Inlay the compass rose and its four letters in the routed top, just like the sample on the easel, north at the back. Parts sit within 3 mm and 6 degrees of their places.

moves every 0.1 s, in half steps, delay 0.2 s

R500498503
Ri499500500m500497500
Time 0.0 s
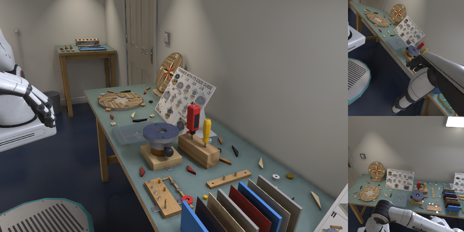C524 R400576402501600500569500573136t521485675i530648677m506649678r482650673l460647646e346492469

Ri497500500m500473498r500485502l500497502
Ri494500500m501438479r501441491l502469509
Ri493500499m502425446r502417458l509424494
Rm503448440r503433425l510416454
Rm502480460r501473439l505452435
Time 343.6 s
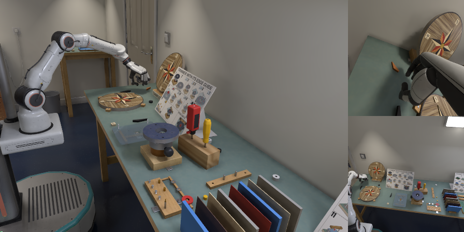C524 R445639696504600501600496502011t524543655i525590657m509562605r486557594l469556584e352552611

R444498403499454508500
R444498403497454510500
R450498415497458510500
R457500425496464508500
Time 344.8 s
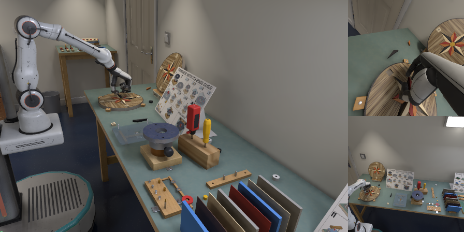C524 R418639652495600495571507570011t524543655i525590657m509562605r486557594l469556584e327531572

hold
R498500497498500501500
hold
hold
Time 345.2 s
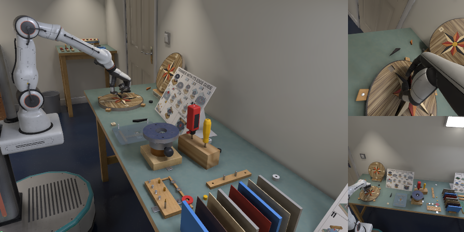C524 R417640650494600494568509573011t524543655i525590657m509562605r486557594l469556584e326531571

R499510498
R499520498500498500500
R498520497
R498510494
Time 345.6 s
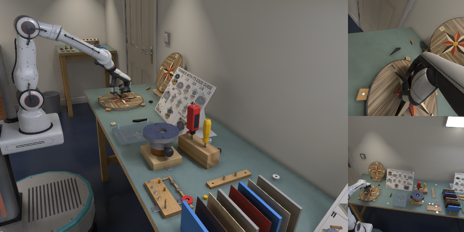C524 R417641650494600493568509573011t524543655i525590657m509562605r486557594l469556584e327531571

R497502492
R497500492
R500500493
R501500492
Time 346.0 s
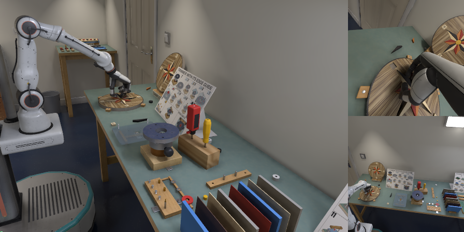C524 R416644649494600493568509573011t524543655i525590657m509562605r486557594l469556584e327531571

R504500492
R504500492
R503500493
R503500493
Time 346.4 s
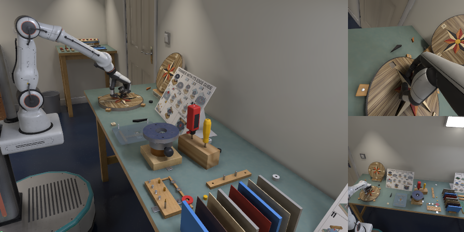C524 R417644648494600493568509573011t524543655i525590657m509562605r486557594l469556584e327531571

R503500493
R504500495
R502500496
hold
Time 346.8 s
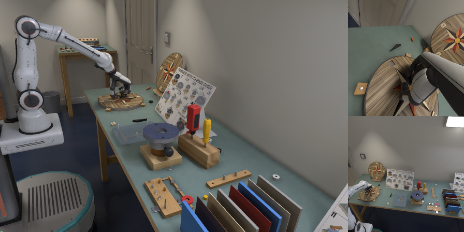C524 R418644647494600493568509573011t524544655i525590657m509562605r486557594l469556584e327531571

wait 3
R500492497
R502484499
R506480508502504499500
R511482519502510499500
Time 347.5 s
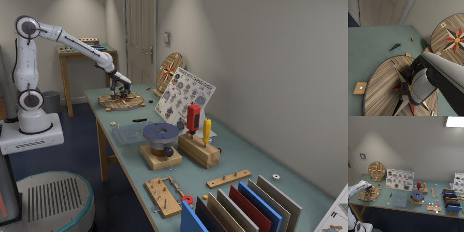C524 R418644646494600493568509573011t524544655i525590657m509562605r486557594l469556584e327531571

R517488532502516499500
R520494539502520499500
R526496548502524496500
R529498555504526495500
